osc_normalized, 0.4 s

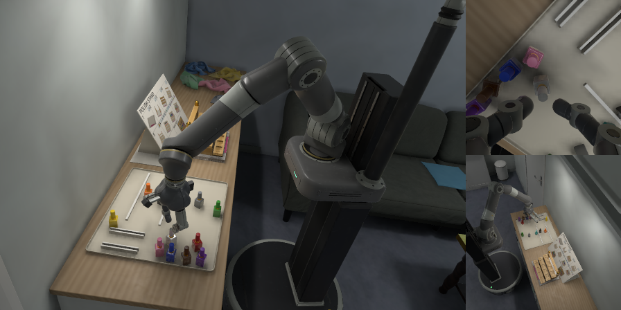R 571 180 891, 2 -4 -100, 52 -85 5, 24, tips 0 -25 175, 30 124 157, 0 22 178, -30 124 157. Base. Camera 558 920 1687, -16 -81 -57, -99 10 13

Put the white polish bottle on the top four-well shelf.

[0.008, -0.004, -0.143, 0.000, 0.000, 0.000, 0.69, 0.000, 0.000, 0.000, 0.000, 0.000, 0.000, 0.000, 0.000, 0.000, 0.000, 0.000, 0.000, 0.000, 0.000, 0.000]
